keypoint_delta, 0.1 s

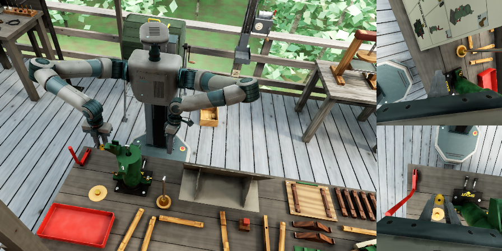R -360 1026 808, 0 100 0, 99 0 -15, 29. L -18 1041 809, -10 94 -33, -26 -34 -90, 0. Base. Camera 1206, 6 72 69, 100 -8 0

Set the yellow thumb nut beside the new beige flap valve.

R479560478528499495472499504 L500500500 B500500500
